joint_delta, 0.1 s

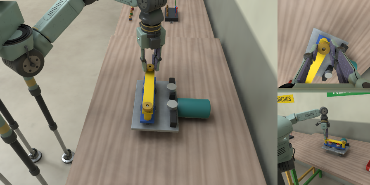R joints -56 116 77 99 62 98 -160, 696 10 155, 0 0 -100, 92 39 0, 30. Torso joints 603. Base. Camera 708 -645 670, -6 70 -71, 100 7 -1

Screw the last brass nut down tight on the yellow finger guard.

R508472477500523527656497 T499 B500500500
